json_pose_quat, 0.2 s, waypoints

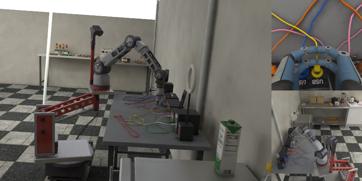R 688 -492 842, 4 1 -100, 27 96 2, 0, tips 19 -6 131, 18 5 131, -18 8 131, -18 -7 131. Base. Camera -116 -2477 1420, 28 94 -21, 96 -27 7
{"arm": {"position": [0.688, -0.492, 0.842], "rotation": [0.020, 0.135, 0.991, 0.006], "gripper": 0.000, "thumb": [0.019, -0.006, 0.131], "index": [0.018, 0.005, 0.131], "middle": [-0.018, 0.008, 0.131], "ring": [-0.018, -0.007, 0.131]}, "base": [0.000, 0.000, 0.000]}

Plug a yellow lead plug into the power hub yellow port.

{"arm": {"position": [0.690, -0.494, 0.844], "rotation": [0.025, 0.135, 0.991, 0.005], "thumb": [0.018, 0.008, 0.120], "index": [0.018, -0.017, 0.115], "middle": [-0.018, -0.013, 0.116], "ring": [-0.018, 0.013, 0.116]}}
